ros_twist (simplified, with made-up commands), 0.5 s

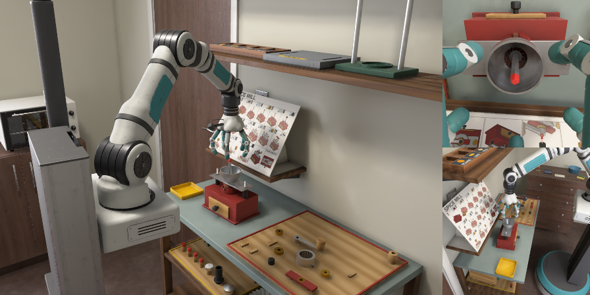R 575 330 266, 0 -1 -100, 69 73 -1, 104, tips 0 -60 146, 57 -18 147, 35 48 146, -35 49 147, -57 -19 146. Camera -193 -948 818, 46 82 -34, 87 -49 0

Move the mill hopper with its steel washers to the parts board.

twist: {linear: {x: 0.000, y: -0.001, z: -0.036}, angular: {x: 0.01, y: -0.01, z: 0.01}}
gripper: {position: 0.105}
thumb: {thumb_x: 0.000, thumb_y: 0.000, thumb_z: 0.000}
index: {index_x: 0.000, index_y: 0.000, index_z: 0.000}
middle: {middle_x: 0.000, middle_y: 0.000, middle_z: 0.000}
ring: {ring_x: 0.000, ring_y: 0.000, ring_z: 0.000}
little: {little_x: 0.000, little_y: 0.000, little_z: 0.000}
